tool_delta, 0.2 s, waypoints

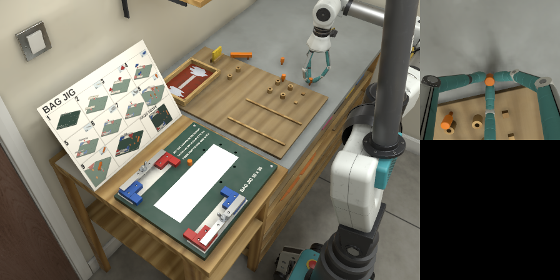R 381 973 1219, 0 100 0, 17 0 -99, 13, tips 0 -14 200, 11 7 200, -11 6 200. Base. Camera 1004, -1 73 68, 100 1 0

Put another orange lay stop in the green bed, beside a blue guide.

R500500500500500500487t500510496i487492494m514492494 B500500500
